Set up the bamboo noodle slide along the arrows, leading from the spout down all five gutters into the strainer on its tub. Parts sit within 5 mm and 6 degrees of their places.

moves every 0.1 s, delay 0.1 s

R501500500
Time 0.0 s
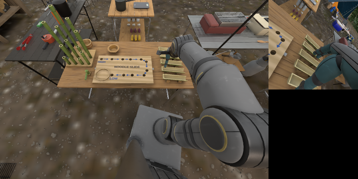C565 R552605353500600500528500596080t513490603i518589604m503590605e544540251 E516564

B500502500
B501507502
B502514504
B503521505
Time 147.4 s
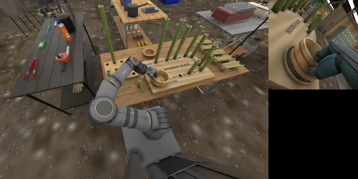C559 R534625353527596502596473506000t513533604i518545605m503546606e472575275 E483559

R499508506500500495500
R500509504500500496500
R500508502500500498500
R500508501
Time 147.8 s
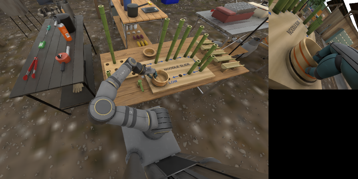C559 R534627355532595502595468506000t513533604i518545605m503546606e470578276 E483559

R500507501
R501506501
R501504500
hold
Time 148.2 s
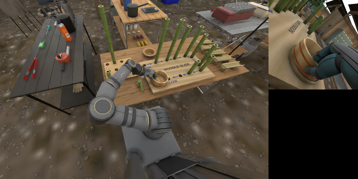C559 R534630355533595502594467506000t513533604i518545605m503546606e470579277 E483559

R500501500
hold
hold
Rt501506498i499496498m500497498
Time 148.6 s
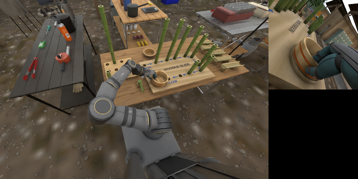C559 R533630355533595502594467506000t513533604i518545605m503546606e469579277 E483559

Rt500499500i500499500m500499500
Ri500501500m500501500
Rt500498500i500501500m500501500
Rt500498500i500502500m500502500
Rt500497500i500503500m500503500
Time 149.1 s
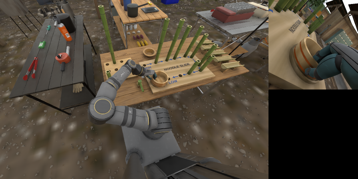C559 R533631355533595502594467506004t513531604i518547606m503547606e469579277 E483559

Rt500491500i500509500m500509500
Rt500488500i500512500m500512499
hold
hold
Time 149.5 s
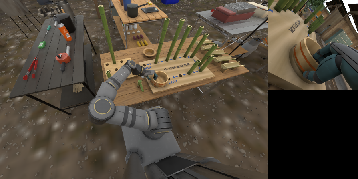C559 R533631355533595502594467506023t513522604i518557606m503557605e469580277 E483559

Rt500498500m501502500
hold
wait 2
R501490501
R501480501
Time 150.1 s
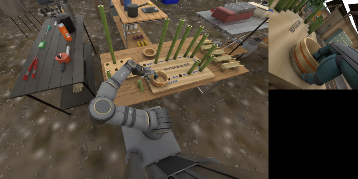C559 R533631355533595502594467506030t512518604i518560606m504560605e469580277 E483559

R500472503500498501500
R499469506500495501500t500499500i500501500m500501500
R498471514499491503500
R497475523499487504500
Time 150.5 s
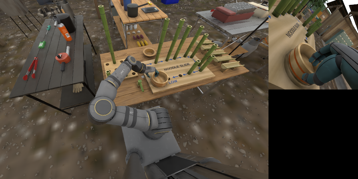C559 R533624355532595502594468507030t512518604i518560606m504560605e471576275 E483559

R496482536499483505500
R495488547499480506500
R494494556498478507500
R495497562498477507500
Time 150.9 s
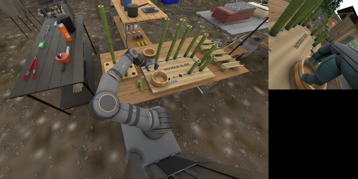C559 R531616366526596506593473525031t512517604i518561606m504561605e475570279 E483559

R495500565498477507500
R496502566498477506500
R497504567497478506500
R499505567497478506500
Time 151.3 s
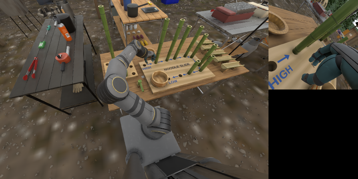C559 R529616387516598508585482550031t512517604i518561606m504561605e483564292 E483559

R502506567496477506500
R504507565496477506500
R506510562496477506500
R506513557496478506500
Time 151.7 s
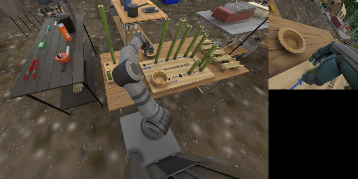C559 R529618410509599506570490571031t512517604i518561606m504561605e495564310 E483559

R506517547496479505500
R505520536496481504500
R504521523497486503500
R502520513498491503500
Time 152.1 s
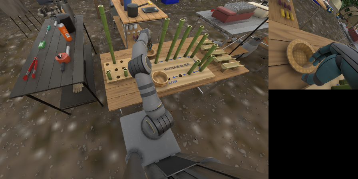C559 R531622426502600502551497586031t512517604i518561606m504561605e508571324 E483559

R501514506
hold
R500502501
R500500500500500500500
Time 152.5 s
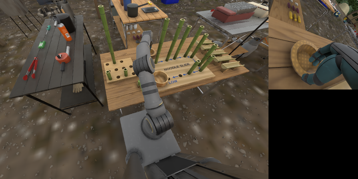C559 R531628429500600500544500590031t512517604i518561606m504561605e512574327 E483559

R500500500
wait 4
R500500499
hold
hold
hold
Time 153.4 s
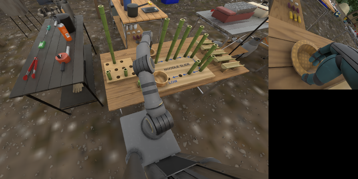C559 R531628429500600500544500590031t512517604i518561606m504561605e511574327 E483559

R500509500
R501519500
R500524500
R501521500
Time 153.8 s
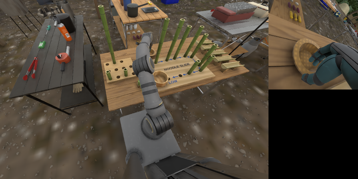C559 R531630429500600500544500590031t512517604i518561606m504561605e511574327 E483559

R500513500
hold
hold
Rt500503500i500496500m500497500
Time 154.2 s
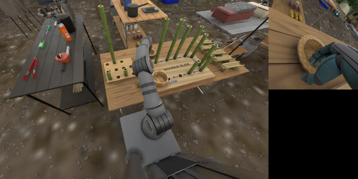C559 R531636429500600500544500590031t512517604i518561606m504561605e511576328 E483559

Rt500505500i500494500m500495500
Ri500494500
Rt500504500i500493500m500495500
Rt500504500i500493500m500495500
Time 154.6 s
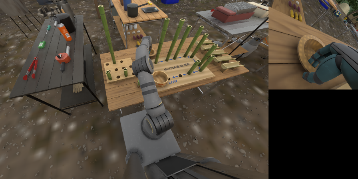C559 R531636429500600500544500590022t513521604i518556606m504557605e511576328 E483559

Rt500504500i500493499m500495500
Rt500504500i500493499m500495500
Rt500499500i500498500m500495500
Rm500495500
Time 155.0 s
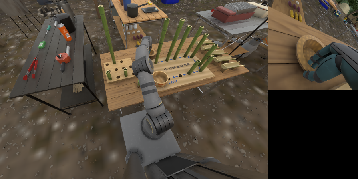C559 R531636429500600500544500590013t512524605i518549606m504551605e511576328 E483559

Rm500495500
Rt501506499i499496499m500500499
Rt501512497i499493497m500499498
Rt501513497
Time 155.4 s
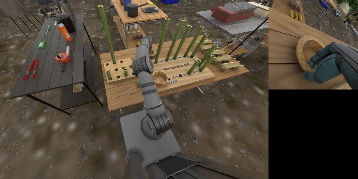C559 R531636429500600500544500590012t513523605i518548606m504548605e511576328 E483559

Ri500493498m500498499
hold
Rm500497499
Ri499493497
Rt500512497
Ri499493497
R500495500501500499500
R500487499504500497500
R499476497506497496500t501513496i500492497
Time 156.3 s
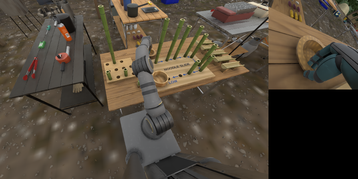C559 R531635429501600501544499590011t512525605i518548605m504549605e510576328 E483559

R498466493506493496500
R496462485504489497500
R493462475502485498500i499491497m500496498
R490468463501481499500m500495498
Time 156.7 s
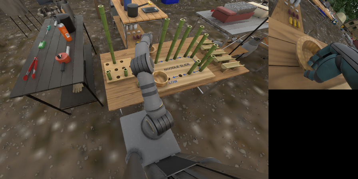C559 R530625426505600507536492593010t512526604i518548605m504549605e509568323 E483559

R488475452500478500500
R487481444500476500500t502513496i499490496
R488484440500475500500
R492487437499475500500
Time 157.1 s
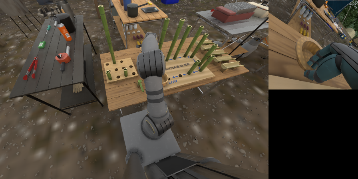C559 R526616411503600509512490599010t512526604i518548606m503549605e514552307 E483559

R499488436499475500500
R509489435499475500500
R520489436499475500500
R529490438499475500500
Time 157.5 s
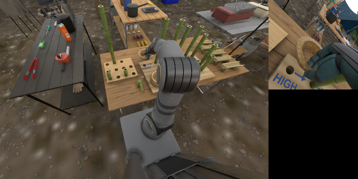C559 R526612389501600510483491598010t512526604i518548606m503549605e527543288 E483559

R537490441499475500500
R542491444499475501500e522501461
R545491445499476501500e520503467
R546493447499476501500
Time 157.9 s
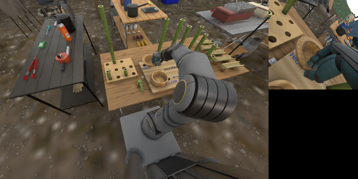C559 R538609369498600509455491589010t512526604i518548606m503549605e535541272 E483559

R546496448499476500500
R542500454499477500500
R535506462499478500500
R526511473499482500500
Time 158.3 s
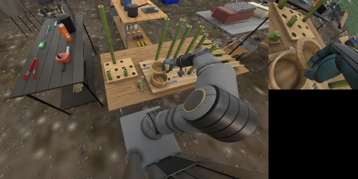C559 R553608352496600509433491573010t512526604i518548606m503549605e539542264 E483559

R517515484499487500500
R510513492499493500500
R504509497
hold
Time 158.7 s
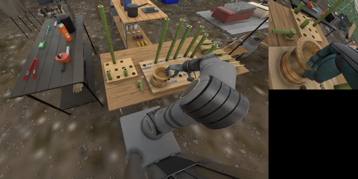C559 R558613346494600507423491563010t512526604i518548606m503549605e539542269 E483559

hold
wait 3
R500500501500499500500
hold
hold
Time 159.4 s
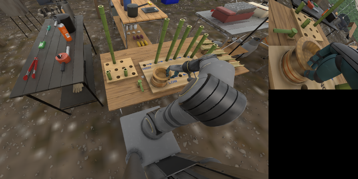C559 R558613346494600507423491563010t512526604i518548606m503549605e538542271 E483559

hold
R500507502501500501500
R500515503501500502500
R500521503501500502500
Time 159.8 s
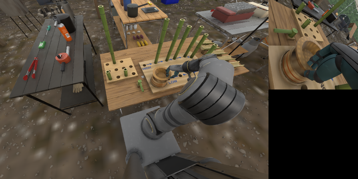C559 R558614346494600507422491562010t512526604i518548606m503549605e538542272 E483559

R500522502
R501518501
R501514501
R500510501
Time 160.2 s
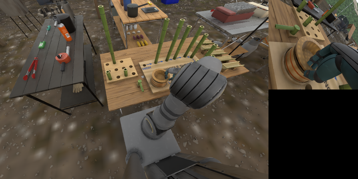C559 R558621346492599508422489562010t512526604i518548606m503549605e535542280 E483559

R500508501
hold
hold
hold
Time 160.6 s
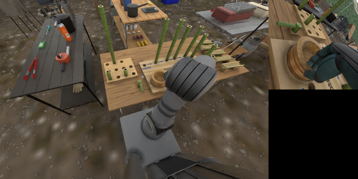C559 R558624347492599508422489562010t512526604i518548606m503549605e533542284 E483559

R500500500
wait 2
Rt501506498i499495498m500498499
Rt500501500i500499500m500499500
Rt500499500i500501500m500501500
Rt500499500i500502500m500502500
Rt500498500i500502500m500503500
Rt500498500i500503500m500503500
Rt501492500i500511500m500509500
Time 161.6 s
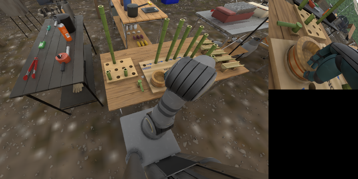C559 R558624346492599508422489562015t512523604i518550606m503552605e533542284 E483559

Ri500511500m500509500
Rt501496500
Rm500504500
hold
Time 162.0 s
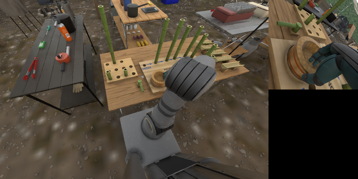C559 R558624346492599508422489562032t513517604i518561606m503561605e533542284 E483559

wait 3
R500499501
R500495501e500496500
R500490501e500490500
R500483500e500483501
R500478500e500477500
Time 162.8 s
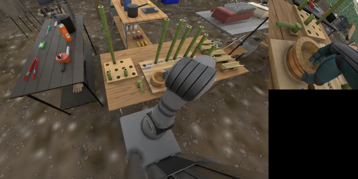C559 R559625348492599508421489561032t513517604i518562606m503562605e534543285 E483559

R500472500e501474497
R500468501e503473493
R500469501e502473494
R500470501e502473496
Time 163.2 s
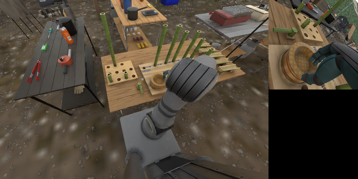C559 R558625344492599508422489562032t513517604i518562606m503562605e533543281 E483559

R500472500e500473499
R500474500e499473501
R499474500e499473501
R499474501e500473500
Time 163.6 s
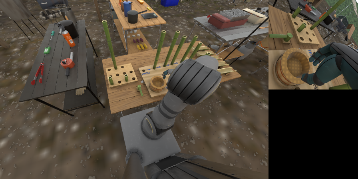C558 R555619348492599508423489562032t513517604i518562606m503562605e530537284 E483559

R500472501e501473499
R500474501e500473501
R500473501e500473501
R500473500e500473501
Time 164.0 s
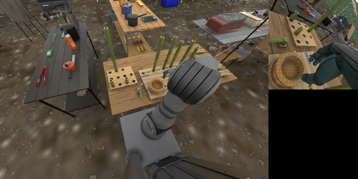C559 R560621345492599508421489561032t513517604i518562606m503562605e537541280 E483559

R500473500e500473500
R500473500e500473500
R500473501e500473500
R500474501e499473501
